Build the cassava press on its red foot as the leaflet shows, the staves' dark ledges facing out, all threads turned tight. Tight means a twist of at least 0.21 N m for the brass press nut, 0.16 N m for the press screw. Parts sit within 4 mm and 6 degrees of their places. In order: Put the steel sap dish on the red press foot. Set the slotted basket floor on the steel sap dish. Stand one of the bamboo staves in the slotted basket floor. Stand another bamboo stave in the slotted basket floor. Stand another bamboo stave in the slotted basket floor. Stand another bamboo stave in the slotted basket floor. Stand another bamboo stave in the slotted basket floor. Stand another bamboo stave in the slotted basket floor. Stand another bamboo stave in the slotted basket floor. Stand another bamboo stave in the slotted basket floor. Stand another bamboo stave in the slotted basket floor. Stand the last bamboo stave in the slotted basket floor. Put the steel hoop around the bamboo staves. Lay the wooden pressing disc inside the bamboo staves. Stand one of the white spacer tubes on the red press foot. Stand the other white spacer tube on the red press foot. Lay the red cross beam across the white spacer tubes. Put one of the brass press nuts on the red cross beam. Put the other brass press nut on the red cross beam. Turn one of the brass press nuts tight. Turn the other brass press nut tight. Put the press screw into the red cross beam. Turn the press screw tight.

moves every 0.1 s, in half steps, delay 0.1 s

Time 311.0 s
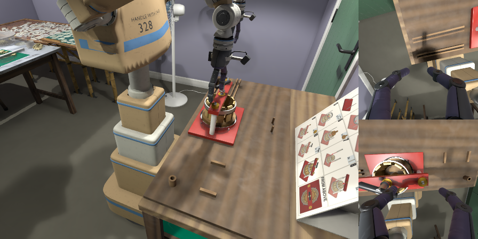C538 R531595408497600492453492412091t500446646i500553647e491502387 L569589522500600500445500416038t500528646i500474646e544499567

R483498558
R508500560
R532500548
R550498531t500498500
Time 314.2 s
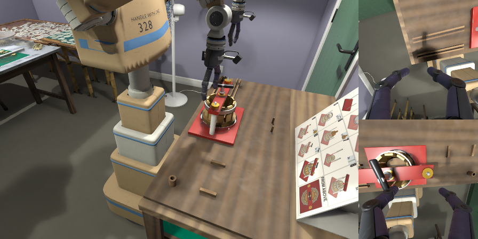C538 R528597414497600492453492412088t500449647i500553647e492502388 L569589522500600500445500416038t500528646i500474646e544499567

R533498546t500498499
R551498529t500496499
R555500503
R555500477t500496500
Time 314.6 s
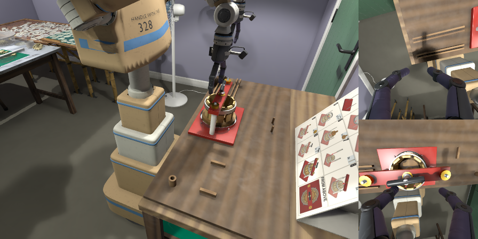C538 R536597423496600492454491412089t500448646i500553647e496504399 L569589523500600500445500416038t500528646i500474646e544499567

R540498456
R520498441
R495498438
R469498444
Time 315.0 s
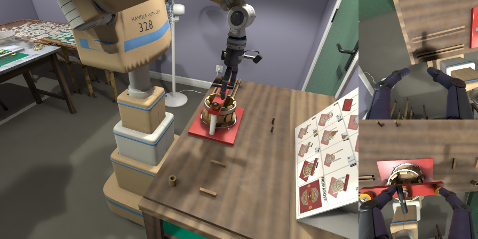C538 R544597413496600493454492412093t500444646i500553647e498507401 L569589522500600500445500416038t500528646i500474646e544499567

R450498460t500502500
R438500483t500503500
R438500509
R444498531t500503500
